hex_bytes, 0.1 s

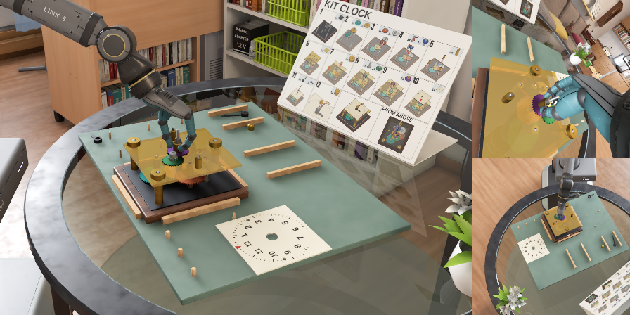R -99 540 1012, 1 100 -1, 95 -1 -31, 14, tips 12 26 105, 20 53 106, 5 51 105. Base. Camera 649, 1 49 87, 100 -3 0

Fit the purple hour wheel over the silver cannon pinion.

800800800800800800C497FF7E4801800800800800800800800800800
